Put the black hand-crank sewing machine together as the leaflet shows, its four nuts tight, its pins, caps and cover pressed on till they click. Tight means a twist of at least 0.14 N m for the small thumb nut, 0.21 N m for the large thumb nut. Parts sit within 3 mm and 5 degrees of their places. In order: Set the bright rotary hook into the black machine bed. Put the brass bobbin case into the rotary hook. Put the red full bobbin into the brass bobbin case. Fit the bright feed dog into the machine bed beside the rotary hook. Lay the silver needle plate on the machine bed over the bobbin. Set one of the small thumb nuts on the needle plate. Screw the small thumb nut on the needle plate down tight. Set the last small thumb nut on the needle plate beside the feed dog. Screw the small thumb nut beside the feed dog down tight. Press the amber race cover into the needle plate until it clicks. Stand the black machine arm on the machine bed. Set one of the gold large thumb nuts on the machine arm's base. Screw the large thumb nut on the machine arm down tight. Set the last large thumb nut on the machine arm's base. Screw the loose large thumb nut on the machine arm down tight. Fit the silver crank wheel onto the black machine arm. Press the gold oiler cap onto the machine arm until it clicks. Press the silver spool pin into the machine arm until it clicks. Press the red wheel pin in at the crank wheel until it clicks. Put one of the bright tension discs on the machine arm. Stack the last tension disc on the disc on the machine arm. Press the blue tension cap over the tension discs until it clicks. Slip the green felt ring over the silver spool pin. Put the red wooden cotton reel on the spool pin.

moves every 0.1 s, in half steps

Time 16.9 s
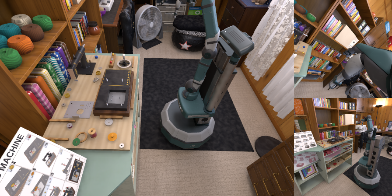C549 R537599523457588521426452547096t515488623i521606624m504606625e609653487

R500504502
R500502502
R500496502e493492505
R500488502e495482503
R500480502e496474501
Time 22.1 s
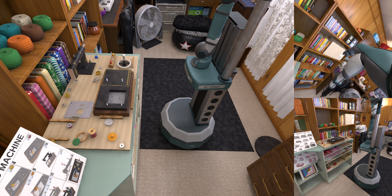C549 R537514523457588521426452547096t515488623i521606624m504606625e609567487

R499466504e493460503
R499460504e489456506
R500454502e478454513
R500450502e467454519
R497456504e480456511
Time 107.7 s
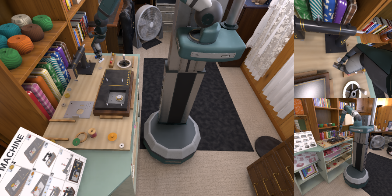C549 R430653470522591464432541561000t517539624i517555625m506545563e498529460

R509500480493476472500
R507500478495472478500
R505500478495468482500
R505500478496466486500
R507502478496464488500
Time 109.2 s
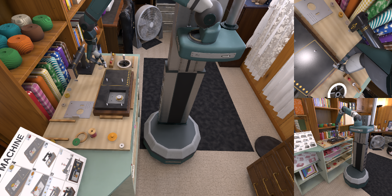C549 R437651454560580508421560491000t517539624i516555625m506544563e494534450

R507500482498464498500
R507500482498464498500
R507500484498464500500
R507500484498464500500
R507500482498462498500
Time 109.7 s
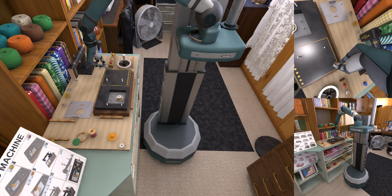C549 R438651450554579527428561466000t517539624i516555625m506544563e494532446

R509500482498462498500
R509498482498464500500
R507498482498464500500
R509500482498464500500
R509500484498464498500
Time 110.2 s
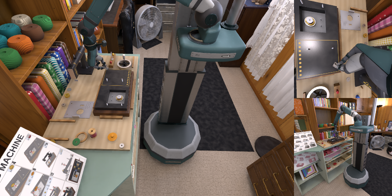C549 R440650445543579544444561444000t517539624i516555625m506545563e495530442

R507500484498464498500
R509500484498464500500
R509500484496464500500
R509498484498464498500
R509500484498464498500t501513495
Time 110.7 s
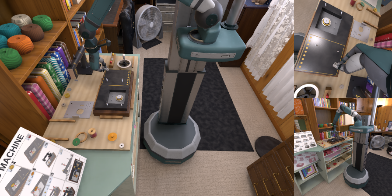C549 R442649441527579555467561429000t517539624i516555625m506545563e496528438

R509500484498464500500
R511500484496464500500
R511498484498462500500
R510500486498464498500
R509500484498464498500
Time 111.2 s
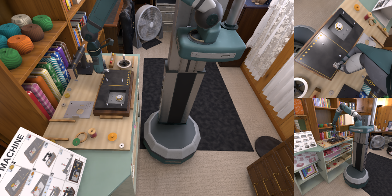C549 R443649436508579561492561421000t516539624i516555625m506545563e498525435

R509500484498464500500
R512498486496464500500
R512498486498464500500
R512500486498464498500
R510500486498464498500
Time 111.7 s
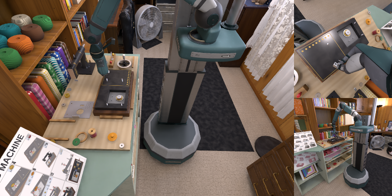C549 R445648432488579560519561423000t516539624i516555625m506545563e500522432

R510500486498464500500
R510500486496464500500
R512500486498462498500t500513495i503485494
R510500486498462498500
R510498486498464500500
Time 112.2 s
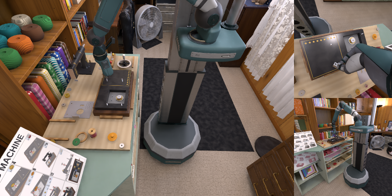C549 R447648427469580552544560433000t516539624i517555625m506545563e502520429

R510498486498464500500
R510500486498464498500
R510500486498464498500
R510500486498466496500
R506500492498478498500
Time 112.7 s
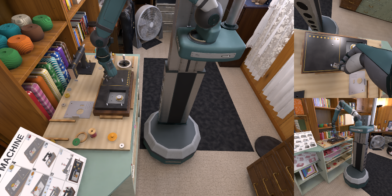C549 R449648422455580539564559451000t515539624i517555625m506545563e504518427

hold
hold
hold
hold
R506500492498486496500t503513495
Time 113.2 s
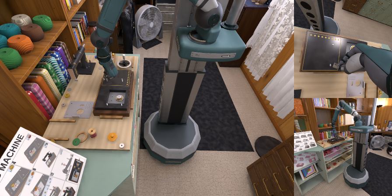C549 R449648422454581537566559453000t515539624i517554625m506545563e504518427

R509498484498472492500
R511496480500466488500
R509498478499466484500
R509498474499470480500
R509498470501474476500
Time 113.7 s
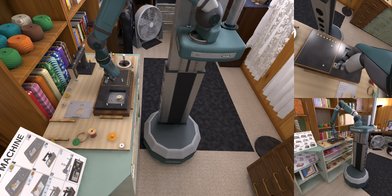C549 R451647416455586525582551474000t516539624i517554625m506545563e504519424

R509496468503478472500
R509498468505482470500
R507498470507488468500
R507498470509492466500
R507500470511492466500
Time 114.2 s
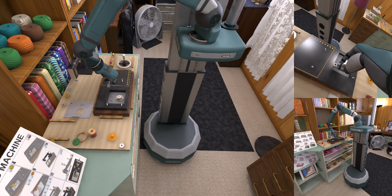C549 R454646407479594526597524490000t516539624i517554625m506545563e499528417

R505504472511492466500
R505510476513494468500
R505520480511494472500
R504538488507496480500
R502552498506498490500
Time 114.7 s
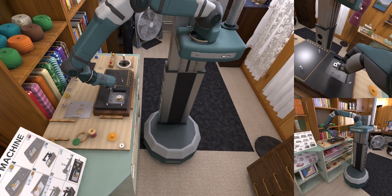C549 R456650401500594533600501496000t516539624i517554625m506545563e493546410

R500550504502500496500
R500536508
R500520508t504514495
hold
hold
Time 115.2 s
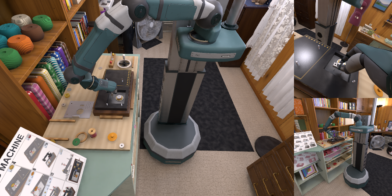C549 R457658400502594534600499496000t517539624i517554625m506545563e491554408

hold
R498500508
hold
hold
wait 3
R496506504502500500500
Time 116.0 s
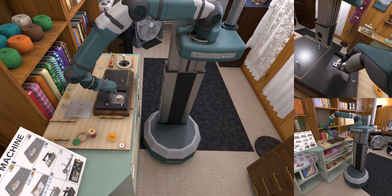C549 R456657400502594534600500496000t517539624i517554625m506545563e492554409

R494510500
R494514500502500500500
R494512502
R498508504
hold
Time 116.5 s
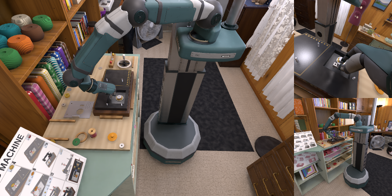C549 R455660399502593536600499496000t517539624i517554625m506545563e491558408

R500502508
hold
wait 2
R500500506
R500502504
hold
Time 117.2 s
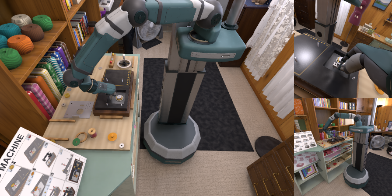C549 R456660398502593536600499496000t517539624i517554625m506545563e491558407

hold
R500500508
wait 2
R498502508
R498504510
R500506510
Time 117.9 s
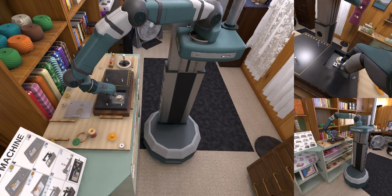C549 R455660399502593536600499496000t517539624i517554625m506545563e491558407

R500506508
R500508508
R500510508
R498510508
R498500508
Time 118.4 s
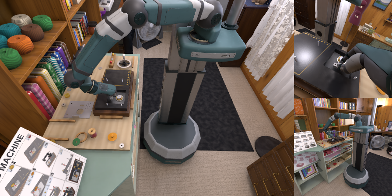C549 R456662399502593536600499496000t518539624i518554625m506545563e491559407

R498498506
hold
hold
hold
hold
hold
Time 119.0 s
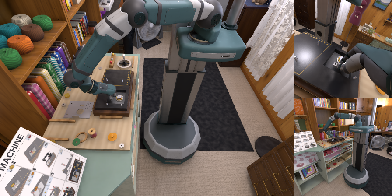C549 R456662399502593536600499496000t517539624i518554625m506545563e491559407

R498506506
R498510506502500500500
R500512506
R500512508
R500512508500500500500
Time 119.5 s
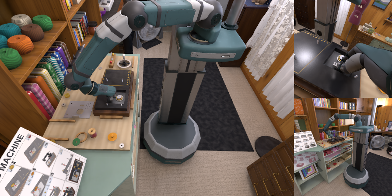C549 R455664399502593536600499495000t518539624i518554625m506545563e491561407

R500512508
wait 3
R500500508
Rt501513495
hold
hold
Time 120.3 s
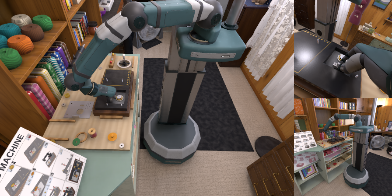C549 R455665399502593536600499495000t518538624i518554625m506545563e491562407

Rt501511496i501489495
Rt500504499i500496499
Rt500499500i500501500
Rt500497500i500503500
R500502506t500496500i500504500
hold
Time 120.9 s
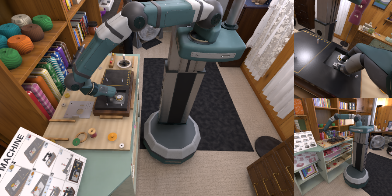C549 R456665399502593536600499496000t517535624i517557625m506545563e491562407

hold
hold
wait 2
R498500508t501499500
R498492510502502500500
R496482512504506502500
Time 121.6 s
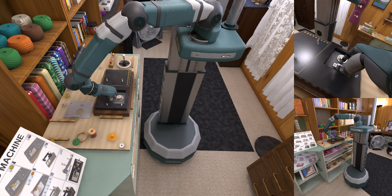C549 R455664399503593537600499495003t518534624i517559625m506545563e491562407

R493478518504510508500m500500501
R491480526506516512500t498500500i499501500m500498504
R487484532507520516500i499502500m500499507
R485488535509524520500t498499500m500500505
R483488535509528520500i499501500m500500503
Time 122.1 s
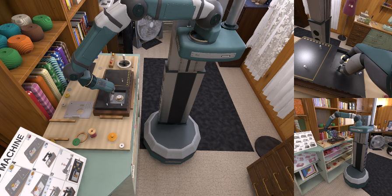C549 R452659405497590543596513477004t516533624i516561625m506543569e490554411

R485490535509528520500t499499500m500500502
R485492535509530520500m500500502
R483492535509530520500m500500502
R483494535509530520500m500500502
R483494533507530520500m500500502
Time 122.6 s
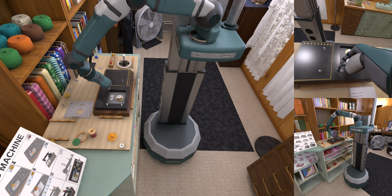C549 R448656413495586551583532455004t516533624i516561626m507543572e490547417

R485494533507530520500m500500502
R485494533507532518500m500500502
R485494531507532518500
R483494531505532518500
R483494529505530518500
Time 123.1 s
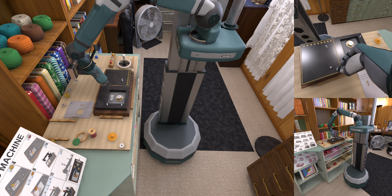C549 R443654422496582557561548436004t516533624i516561626m507543574e491541423

R483494529505532518500
R485494529503532518500
R485494529503532518500
R483494529503532518500
R483494529503532516500
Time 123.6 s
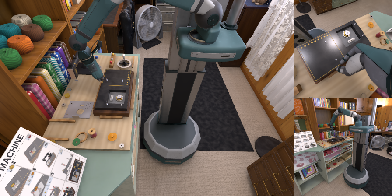C549 R439653429500579561535557426004t516533624i516561626m507543574e492537429

R483494529501532516500
R483494527501532516500
R485494529501534516500
R485494529499534516500
R483494531499532518500
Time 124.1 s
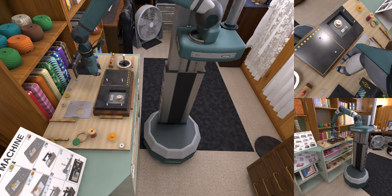C549 R434650437508579561499561421004t516533624i516561626m507543574e493533435

R483494531499532518500
R483494531497532516500
R483494533497532516500
R483494535497532516500
R483494535495532516500
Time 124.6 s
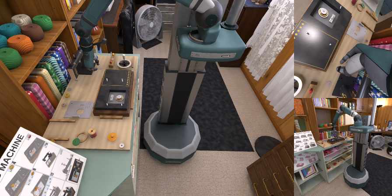C549 R430649444513580558470559425004t516533624i516561626m507543574e495530440

R483492537495532516500
R483492537495532518500
R483492539493532518500
R485494541493532516500
R485494543493532516500
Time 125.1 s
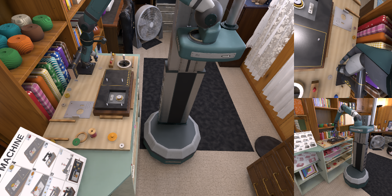C549 R426646452517585550438549438004t516533624i516561626m507543574e496527444

R483494543493532518500
R483492545491530518500
R486492547491530518500
R486494547491530518500
R486494547491530518500
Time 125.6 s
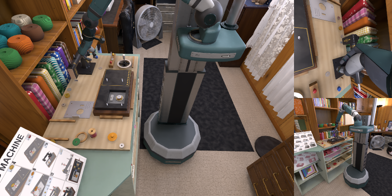C549 R421644459516590540416534457004t516533624i516561626m507543574e498526448

R486492549489530518500
R488492548489530520500
R488494550489530520500
R488494550489528520500
R486494553489528520500
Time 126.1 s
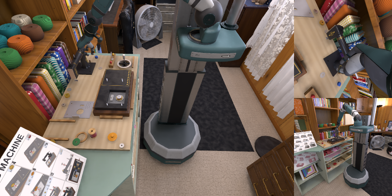C549 R416642467509595528403515481004t516533624i516561626m507543574e499524452

R488494552489526520500
R490494548489524518500
R492494546489522516500
R493496542490518514500
R497498536492514512500
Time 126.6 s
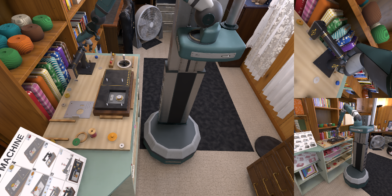C549 R413640474500598519400500500004t516533624i516561626m507543574e500524456

R501500530494508508500
hold
hold
hold
B502500500
B508500500
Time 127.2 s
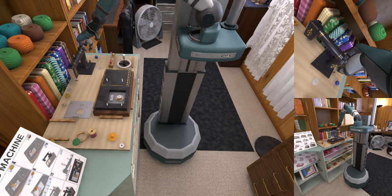C549 R412640474498598518400498503004t516533624i516561626m507543574e500524456

B517500499
B528500496
B538499492
B547499490
B554499492
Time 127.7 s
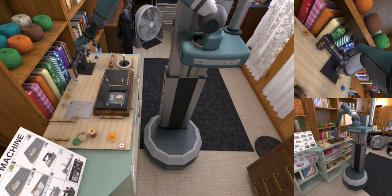C549 R412640460498598518400498502004t516533624i516561626m507543574e500524440

B560499493
B565498494
B569498494
B570498497
B571498498
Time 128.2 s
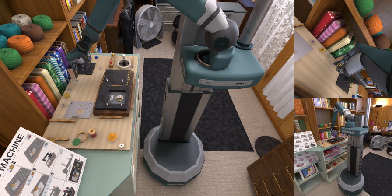C549 R411640425498598518400498503004t516533624i516561626m507543574e499524407

B571498499
B569498500
B565499502
B559499503
B552499502
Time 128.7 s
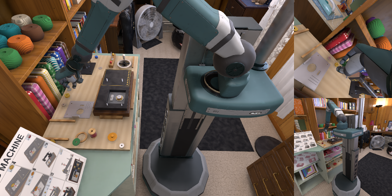C549 R410641393498598518400498504004t516533624i516561625m507543574e498524372

B545499501
B537499502
B527499503
B516499502
hold
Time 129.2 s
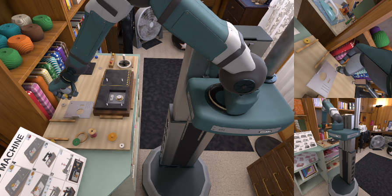C549 R410641376498598517400497503004t516533624i516561626m507543574e497524355

hold
hold
hold
R500518500t500492500i500508500 B500500500
R500536496t500483500i500518500
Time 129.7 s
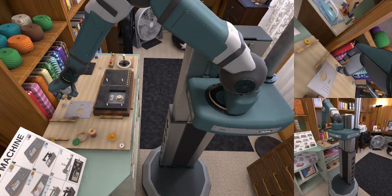C549 R409642375498598517400497503006t515532624i516562625m507543574e497525355

R500556496
R500566498
R500576498
R502576496
R502570496
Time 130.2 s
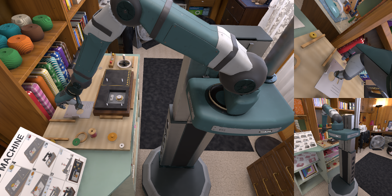C549 R410659374498599517400498503030t515516624i515579626m507543574e490537356

R500558498
R500542500
R502528500
R502514498
hold
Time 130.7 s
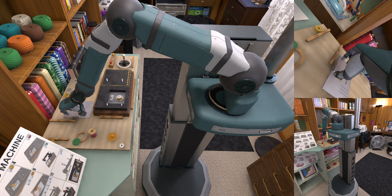C549 R410669374498599517400498503030t515516624i515579626m507543574e487544357

hold
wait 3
R500500498
R502498494498500500500
R502498492
hold
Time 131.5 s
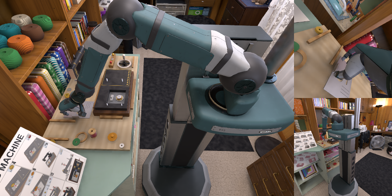C549 R410669373498599516400497503030t515516624i515579626m507543574e487544356

hold
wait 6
R502512504500500500500
R504524508500502500500
R504528508
R504526504
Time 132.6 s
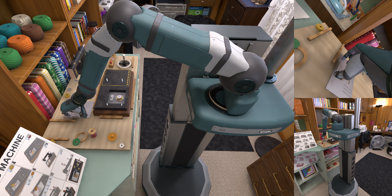C549 R410673374498599516400497504030t515516624i515579626m507543574e486547357

hold
R502506500
hold
hold
Rt500505501i500495500
hold
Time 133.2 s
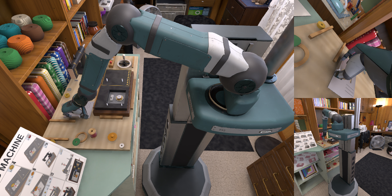C549 R411675374498599516400498504029t516516624i515577626m507543574e486548357

Rt500506500i500495500
Rt500506500i500495500
Ri499499500
Rt499505500
R500502500t499505500
Rt499506500
